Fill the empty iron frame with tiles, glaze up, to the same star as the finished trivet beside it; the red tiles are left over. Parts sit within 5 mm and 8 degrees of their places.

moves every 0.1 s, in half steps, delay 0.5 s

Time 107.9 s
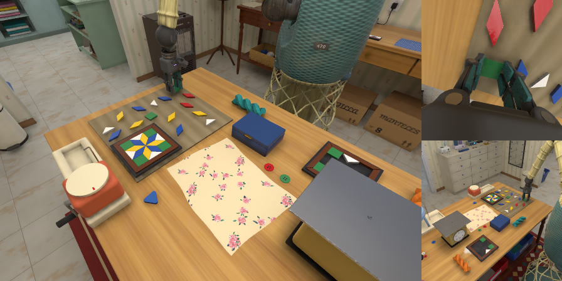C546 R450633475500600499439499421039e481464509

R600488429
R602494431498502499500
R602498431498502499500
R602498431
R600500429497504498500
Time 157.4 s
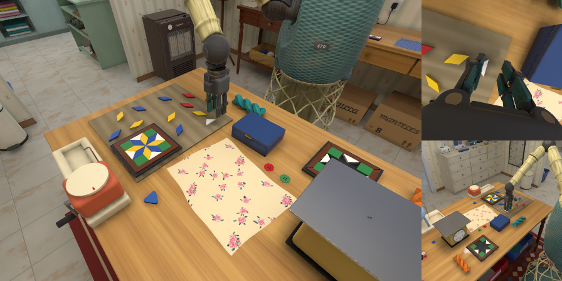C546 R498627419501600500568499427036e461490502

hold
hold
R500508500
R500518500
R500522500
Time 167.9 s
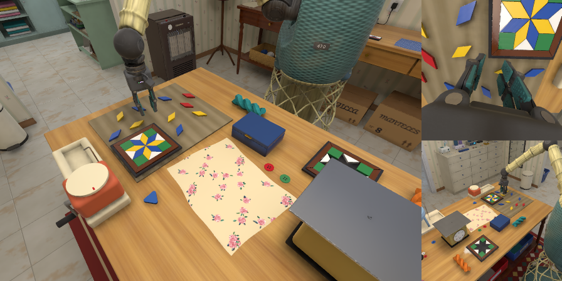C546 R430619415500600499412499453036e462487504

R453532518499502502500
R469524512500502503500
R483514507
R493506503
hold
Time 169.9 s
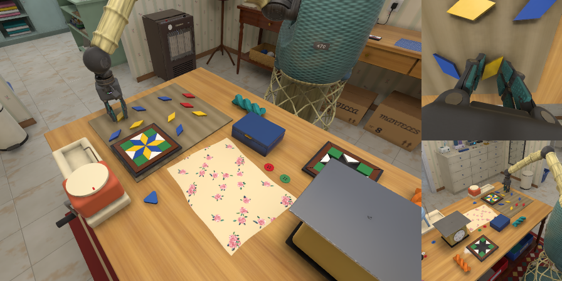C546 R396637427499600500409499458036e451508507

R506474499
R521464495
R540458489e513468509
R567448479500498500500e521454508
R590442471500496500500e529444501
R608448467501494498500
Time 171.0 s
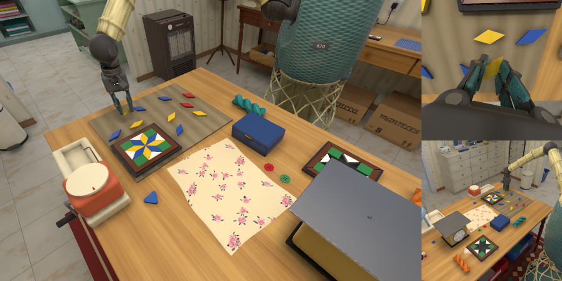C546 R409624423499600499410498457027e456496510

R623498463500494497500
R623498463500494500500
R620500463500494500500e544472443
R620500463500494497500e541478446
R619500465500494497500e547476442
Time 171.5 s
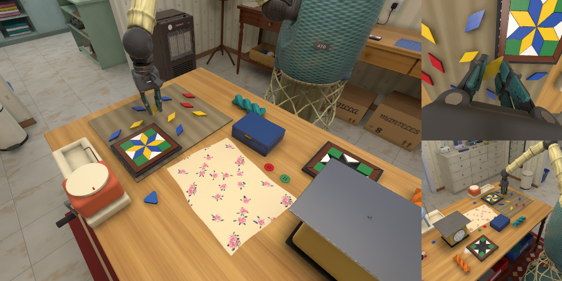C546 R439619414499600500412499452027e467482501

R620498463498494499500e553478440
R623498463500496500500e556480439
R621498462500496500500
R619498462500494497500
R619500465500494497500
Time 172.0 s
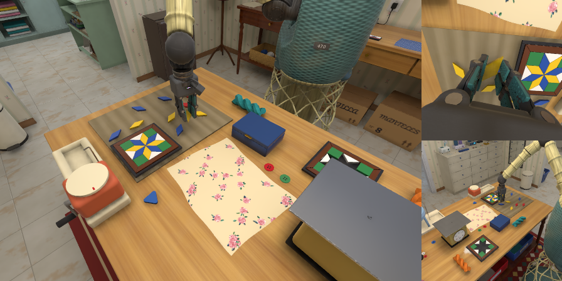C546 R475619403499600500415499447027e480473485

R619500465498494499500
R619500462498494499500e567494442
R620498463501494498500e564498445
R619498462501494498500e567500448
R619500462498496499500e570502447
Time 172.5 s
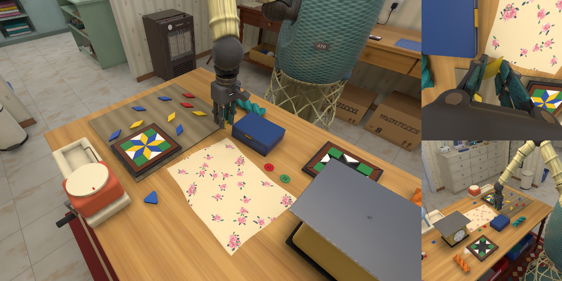C546 R509618393499600500418499443027e497467467

R620500463498496499500e571504450
R620502463498494499500e572508451
R617506464498494499500
R619514462500494497500
R619524462500494497500
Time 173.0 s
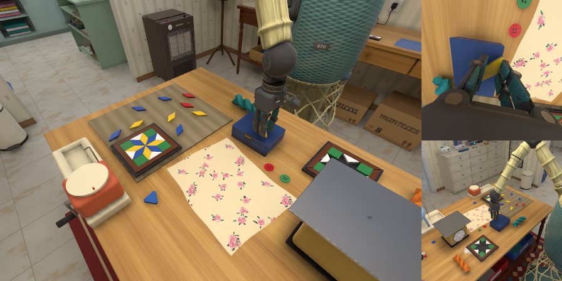C546 R542618383499600500421499438027e517465450

R609540465498496499500
R595550470500496500500
R575546478500496500500
R552536483
R531522488
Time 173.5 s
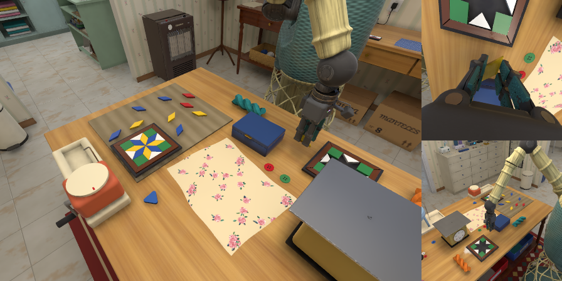C546 R575620373500600499424499434027e538467436

R516512495498498499500
R507506497
hold
hold
hold
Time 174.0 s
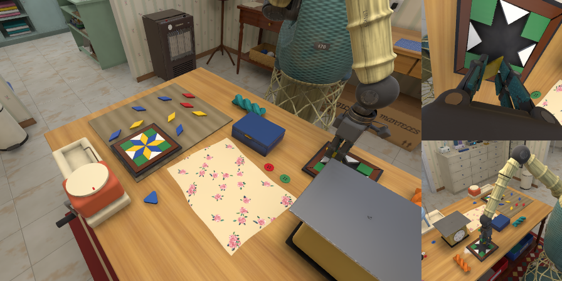C546 R599632365499600500427499432027e558477423

hold
R500504500500502500500e495504496
R500508500
R500508500
R500508500
R498506506
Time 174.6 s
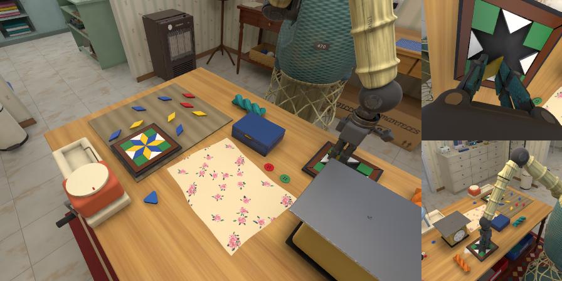C546 R601634364500600499427499431027e559478422

R496504509
R495502506
hold
hold
R499500502500500500510
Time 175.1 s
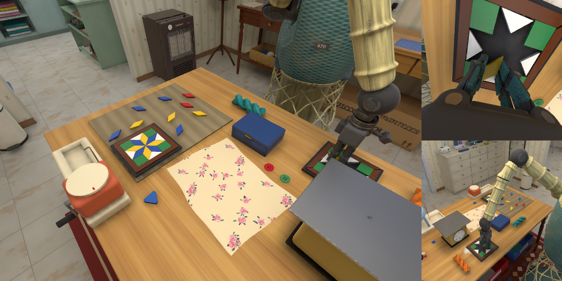C546 R601636364500600499427499432027e559480421

R499500502500500500507
hold
hold
R501494498
R500482500
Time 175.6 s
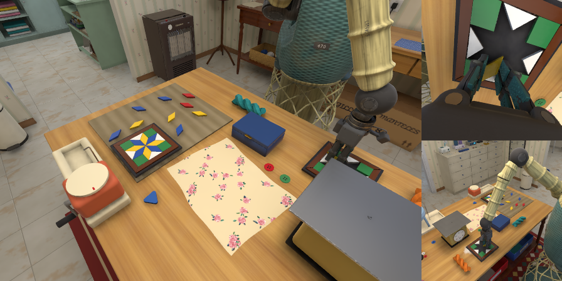C546 R601636365500600499427499432027e559479421

R494472505500500500503
R481464513
R462460522500498500500
R444458533
R427460543500496500500
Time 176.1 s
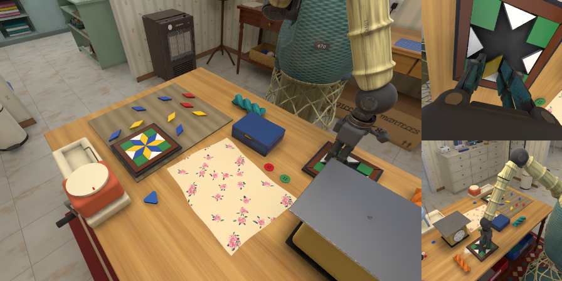C546 R600635365500600499427499432034e559479421

R418464549
R414470551502496501500e427470553
R413480553502496501500
R411490552
R412494550502496501500
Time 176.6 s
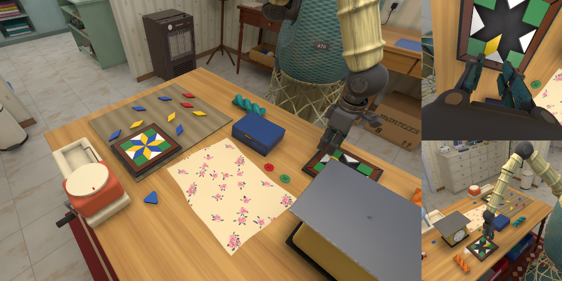C546 R590625372500600499428499431037e551471429

R413496553
R411498552500496500500
R412498550500496500500e435494552
R413500553502496501500e437496553
R413500553e441496554
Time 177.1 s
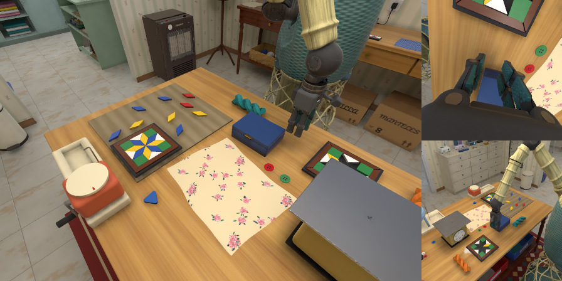C546 R566619386500600499430499429037e533462444

R412500550500498503500e445496556
R412500550500496503500e444498561
R412498550502496501500e444500563
R414500551502496501500e445502566
R414500551
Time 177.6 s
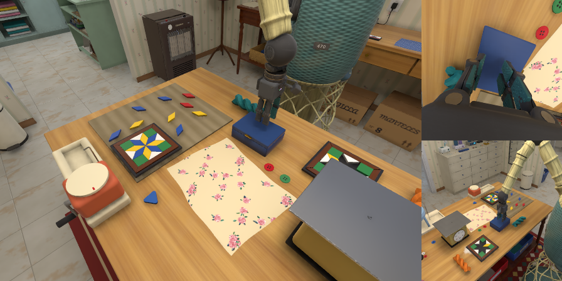C546 R541619400501600499433500426037e515460458

R412498550502496501500
R412498550
R412500550499496502500
R412500550e454514580
R412498550500498503500
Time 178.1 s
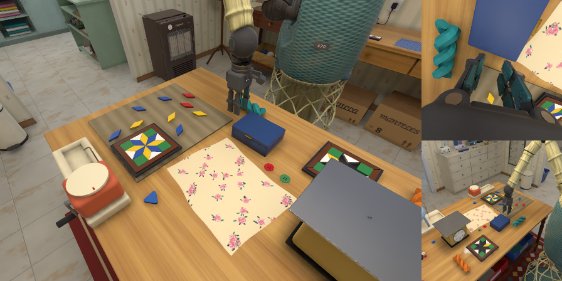C546 R517619415500600499435499424037e498460477

R410498549502496501500
R410500549502496501500
R409500550500496503500e468522578
R409502550500496503500e472524576
R411506552e475526568
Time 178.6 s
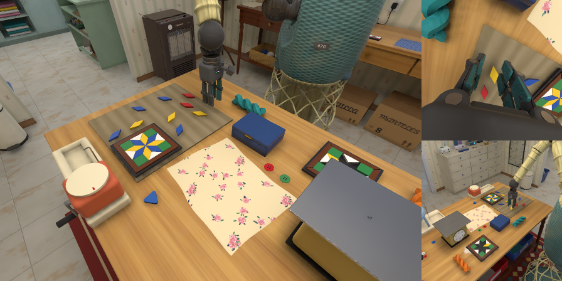C546 R493619430500600498438499422037e483464499

R410512549502498501500e477528560
R410520549500496503500
R414530547500496503500e494510508
R421538544e503494468
R433538535502498504500e497502473
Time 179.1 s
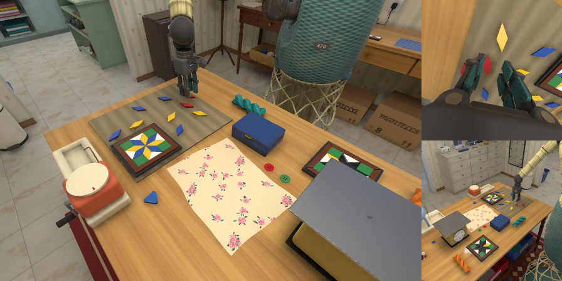C546 R468620444501600499441499419037e473471523

R452530525e486518495
R469522519e486518502
R480514510e491510499
R492508501500498500500e497506498
R500502500e500502497
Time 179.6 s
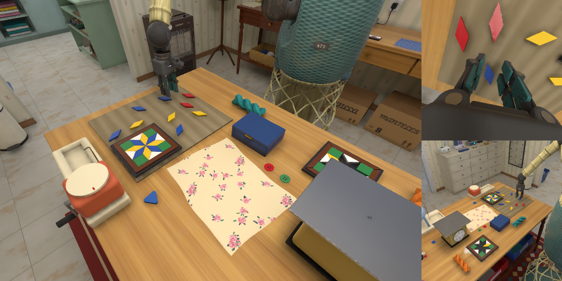C546 R445628457500600499443500418037e468476531

Re501498498
hold
hold
hold
hold
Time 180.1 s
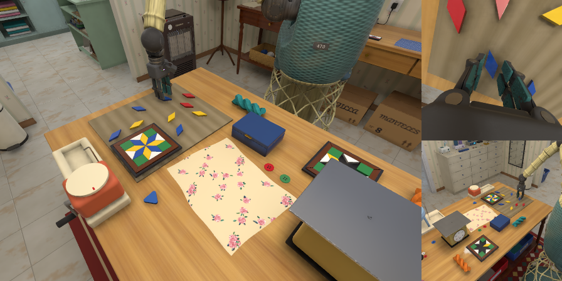C546 R438633461500600499444499417037e465481531

R503508500
R503518500
R500520500502502501500
R500516500
R501508498
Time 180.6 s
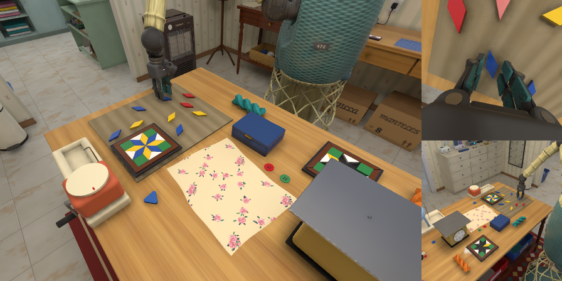C546 R438633461500600499444499417037e465481531

R503502500500500500485
hold
hold
hold
R500498500
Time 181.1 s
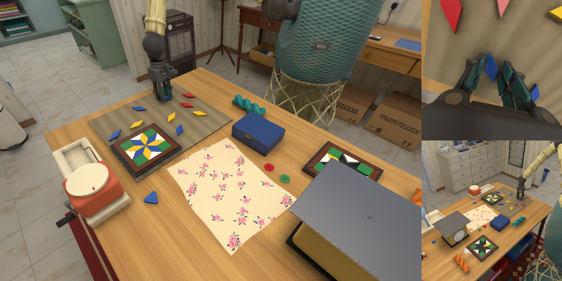C546 R438637461499600500444500417037e464482527

R500488500500500500494
R504476498
R516466492e512482514
R530460482
R551452467500502500500
R569446456
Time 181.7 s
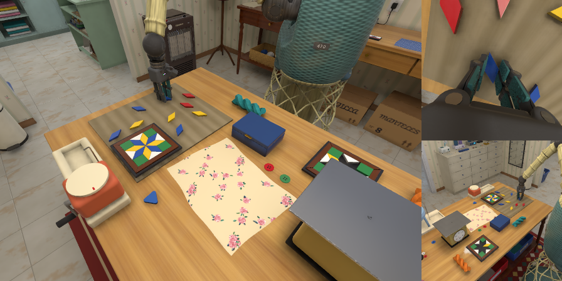C546 R438637461499600500444500417027e464482527

R582450448500502500500
R590462444500504500500e537460455
R593476444
R591486442500504497500
R592492441500504497500
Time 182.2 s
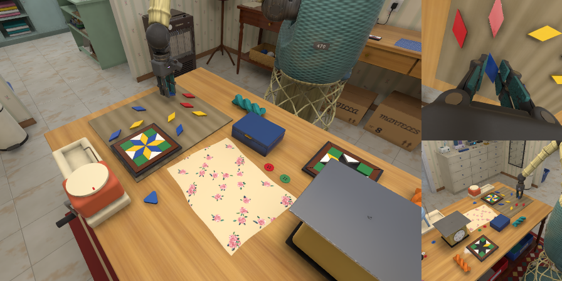C546 R447627456499600500443499418027e469476527

R592496441498504499500
R592498441498504499500
R592498441498504499500e541486426
R591500442498504499500e543488427
R591500442498504499500e547490428
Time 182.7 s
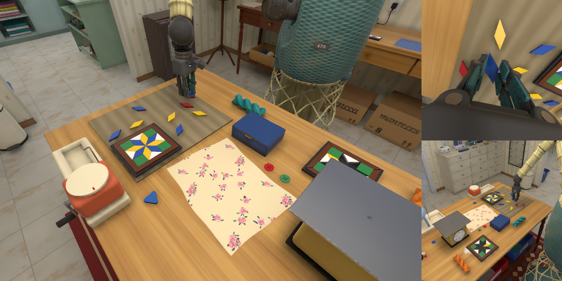C546 R471619440499600500440499420027e480464512

R592498441498504499500
R592498441500504497500
R592498441500504497500
R592500441498504499500
R591500440498504499500
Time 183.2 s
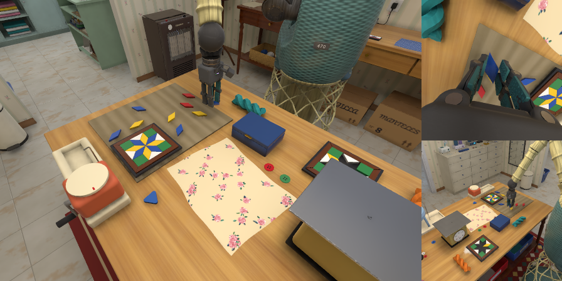C546 R497619424499600500437499422027e494459489

R591500440498504499500
R591500440498504499500
R591500440498504499500
R592498441498504499500
R591498440498504499500e548512454
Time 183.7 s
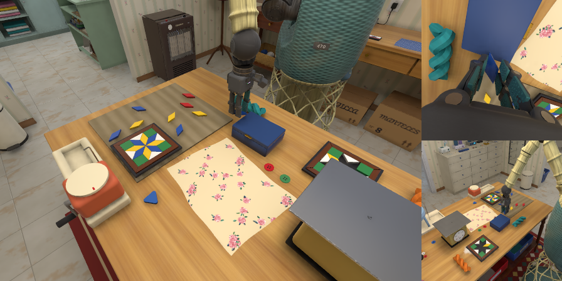C546 R522619407499600500435499424027e510457469

R591500440
R591502440500504497500
R592504441
R592508441498504499500
R589518441
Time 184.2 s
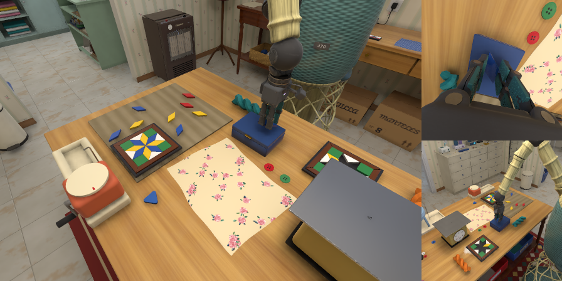C546 R548618391499600499432499427027e528458452

R588528443500504500500
R583540446
R574548452498502499500
R557542462
R540532472498502499500
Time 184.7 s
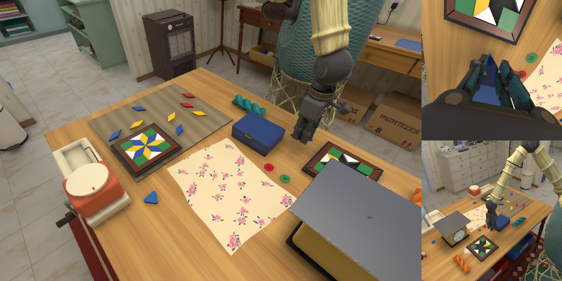C546 R573620375500600499429499429027e544463439

R523520485
R512512494
R505506496
hold
hold
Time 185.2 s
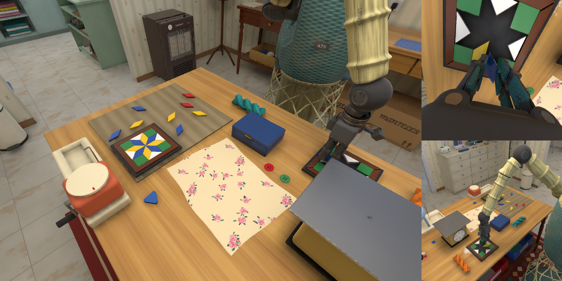C546 R593631362500600500428500431027e560474425

hold
hold
hold
R500504500
R502508501
R502508501
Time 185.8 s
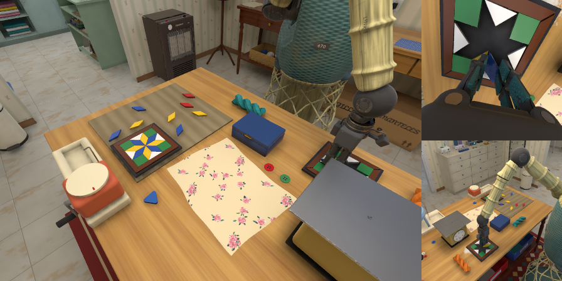C546 R595634360500600499427500431027e563478422

R499506502
R499506504
R499506504
R500502503
hold
hold
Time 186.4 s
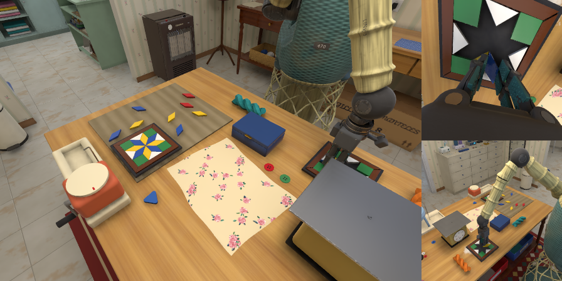C546 R596635360500600499427500431027e564478421

hold
R499500502500498500510
R499500502500498500507
hold
hold
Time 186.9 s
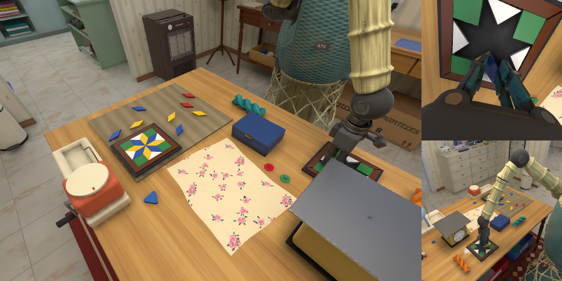C546 R596636361500600499427500431027e564479421

R501494498
R501482498
R493472503500502500503
R479466509
R459462515500504500500
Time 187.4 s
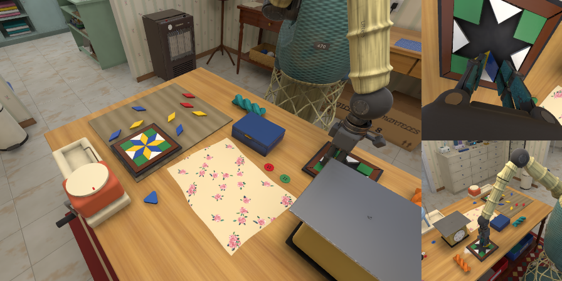C546 R595636361500600499428500431034e564479421

R438458522500506500500
R421458527500508500500
R412462530500510500500
R406472531502510501500e432474542
R405480530502510501500
